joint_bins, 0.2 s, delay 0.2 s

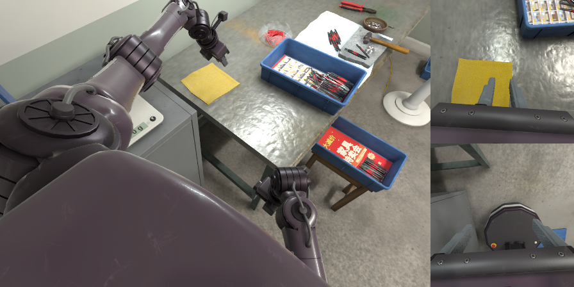R joints 5 -5 -45 86 0 -93 45, 368 72 759, 0 0 -100, 0 -100 0, 110. L joints 54 44 -25 28 -57 -23 37, 658 544 869, 48 -4 -88, -9 -100 0, 26. Torso joints 767. Camera 105 51 1463, 38 36 -85, 69 -72 0

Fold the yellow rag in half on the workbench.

128 128 128 129 129 127 128 255 129 128 127 128 128 128 129 60 113
